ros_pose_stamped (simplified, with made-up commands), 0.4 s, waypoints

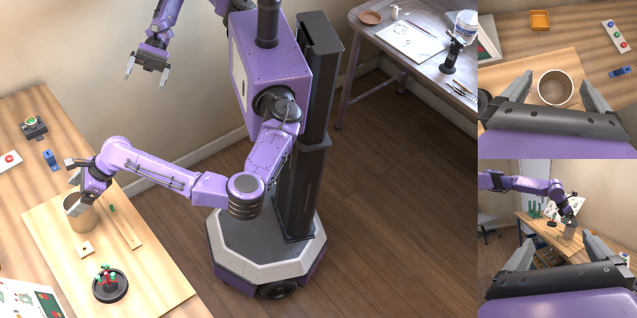R 413 -28 1109, 35 94 -7, 89 -30 35, 94. L 647 291 1019, 66 -5 -75, -7 -100 0, 94. Base. Camera 420 1201 2181, -15 -62 -77, -97 22 1
right_pose: {position: {x: 0.4126, y: -0.0276, z: 1.1087}, orientation: {x: -0.518, y: -0.517, z: -0.620, w: 0.285}}
right_gripper: {position: 0.0940}
left_pose: {position: {x: 0.6471, y: 0.2907, z: 1.0186}, orientation: {x: 0.934, y: -0.031, z: 0.356, w: 0.014}}
left_gripper: {position: 0.0937}
base: {forward: 0.0000, left: 0.0000, turn_left: 0.000}

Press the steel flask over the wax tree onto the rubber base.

right_pose: {position: {x: 0.4122, y: -0.0280, z: 1.1089}, orientation: {x: -0.517, y: -0.517, z: -0.620, w: 0.285}}
left_pose: {position: {x: 0.6466, y: 0.2900, z: 1.0132}, orientation: {x: 0.934, y: -0.031, z: 0.356, w: 0.014}}
